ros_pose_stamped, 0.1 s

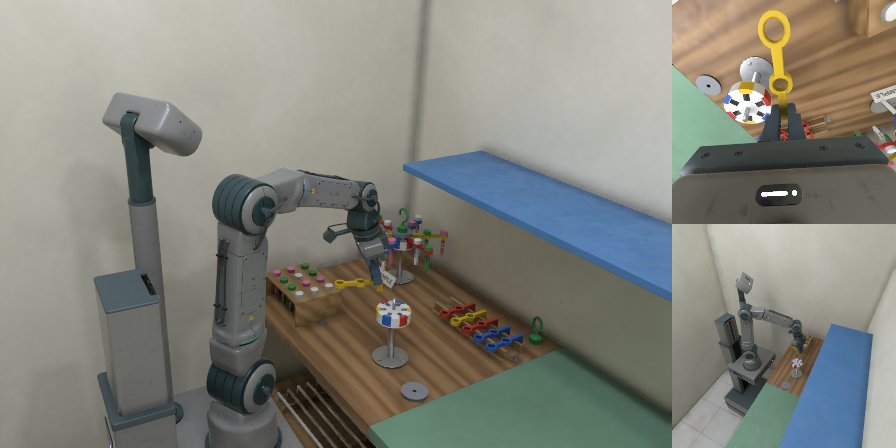R 452 126 190, 24 -5 -97, 27 96 1, 9. Base. Camera -286 -1035 934, 43 81 -40, 89 -46 3
pose: {position: {x: 0.4518, y: 0.1265, z: 0.1905}, orientation: {x: 0.138, y: 0.983, z: -0.010, w: 0.123}}
gripper: {position: 0.0090}
base: {forward: 0.0000, left: 0.0000, turn_left: 0.000}

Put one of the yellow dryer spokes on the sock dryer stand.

pose: {position: {x: 0.4361, y: 0.0863, z: 0.1974}, orientation: {x: 0.202, y: 0.972, z: -0.023, w: 0.122}}
gripper: {position: 0.0000}
